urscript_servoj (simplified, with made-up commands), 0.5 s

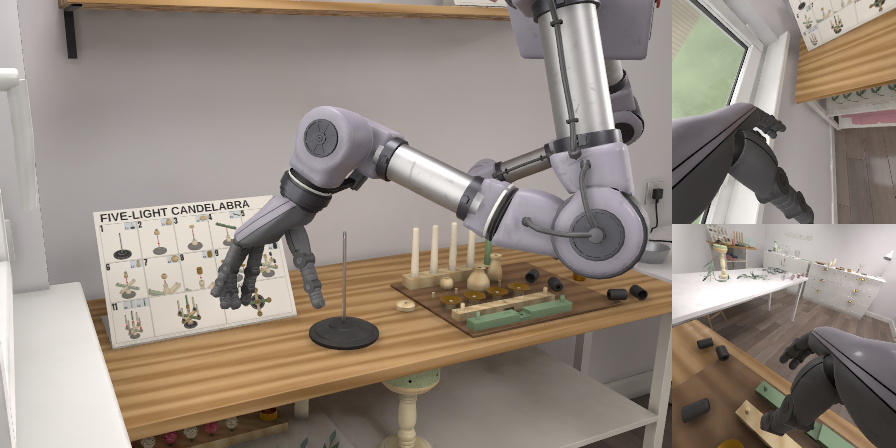R joints -25 34 89 31 -108 -147, 83 -542 160, -18 -38 -91, -91 42 1, 72, tips 15 4 125, 24 90 126, 5 90 125, -11 40 66, -27 37 59. L joints -22 10 132 0 -82 0, 318 326 304, -15 17 -97, -99 4 16, 96, tips 15 12 123, 26 -105 124, 5 -106 125, -16 -106 122, -40 -102 103. Torso joints 790. Base. Camera -72 1029 618, 39 -88 -26, -92 -40 0
right: servoj([-0.4276, 0.6015, 1.5501, 0.5473, -1.8903, -2.5656])
right: rq_move(65)
right: set_thumb([0.015, 0.004, 0.125])
right: set_index([0.024, 0.090, 0.126])
right: set_middle([0.005, 0.090, 0.125])
right: set_ring([-0.011, 0.040, 0.066])
right: set_little([-0.027, 0.037, 0.059])
left: servoj([-0.3845, 0.1752, 2.3069, 0.0031, -1.4314, 0.0020])
left: rq_move(0)
left: set_thumb([0.015, 0.012, 0.123])
left: set_index([0.026, -0.105, 0.124])
left: set_middle([0.005, -0.106, 0.125])
left: set_ring([-0.016, -0.106, 0.122])
left: set_little([-0.040, -0.102, 0.103])
set_torso([0.790])
set_base([0.000, 0.000, 0.0000])

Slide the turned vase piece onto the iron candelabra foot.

right: servoj([-0.4276, 0.6023, 1.5505, 0.5490, -1.8898, -2.5655])
right: rq_move(63)
right: set_thumb([0.015, 0.003, 0.124])
right: set_index([0.025, 0.090, 0.126])
left: servoj([-0.3848, 0.1760, 2.3071, 0.0033, -1.4305, 0.0021])
set_base([-0.069, -0.074, 0.2403])
